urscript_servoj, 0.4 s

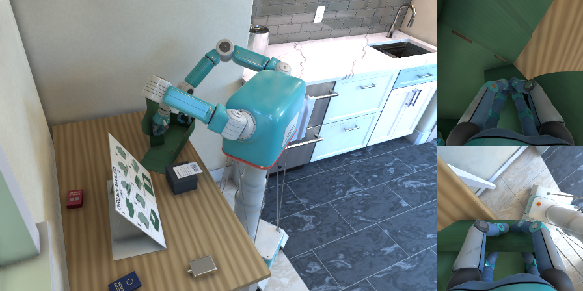R joints 108 17 -115 81 113 -58 -75, 455 -34 845, 3 -11 -99, -86 51 -8, 13, tips 0 -12 118, 12 0 119, 0 15 117, -14 0 117. L joints 107 43 -116 104 85 -61 -4, 487 192 883, 25 20 -95, -9 98 18, 3, tips 0 8 124, 2 0 120, 0 -8 124, -6 0 126. Torso joints 419. Base. Camera -376 1232 1870, 35 -71 -62, -87 -49 7
servoj([1.8831, 0.2960, -2.0125, 1.4154, 1.9683, -1.0138, -1.3136]) # right
rq_move(228) # right
set_thumb([0.000, -0.012, 0.118]) # right
set_index([0.012, 0.000, 0.119]) # right
set_middle([0.000, 0.015, 0.117]) # right
set_ring([-0.014, 0.000, 0.117]) # right
servoj([1.8661, 0.7536, -2.0162, 1.8205, 1.4845, -1.0571, -0.0687]) # left
rq_move(250) # left
set_thumb([0.000, 0.008, 0.124]) # left
set_index([0.002, 0.000, 0.120]) # left
set_middle([0.000, -0.008, 0.124]) # left
set_ring([-0.006, 0.000, 0.126]) # left
set_torso([0.419])
set_base([0.000, 0.000, 0.0000])

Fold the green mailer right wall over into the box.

servoj([1.8913, 0.3952, -1.9377, 1.4162, 2.0504, -1.0160, -1.4324]) # right
rq_move(195) # right
set_thumb([0.000, -0.025, 0.120]) # right
set_index([0.025, 0.000, 0.120]) # right
set_middle([0.000, 0.027, 0.119]) # right
set_ring([-0.026, 0.000, 0.119]) # right
servoj([1.8464, 0.7455, -2.0228, 1.8021, 1.4839, -1.0470, -0.0796]) # left
rq_move(255) # left
set_thumb([0.000, -0.002, 0.119]) # left
set_index([-0.004, 0.000, 0.118]) # left
set_middle([0.000, 0.004, 0.118]) # left
set_ring([0.008, 0.000, 0.118]) # left
set_base([0.000, 0.000, -0.0004])
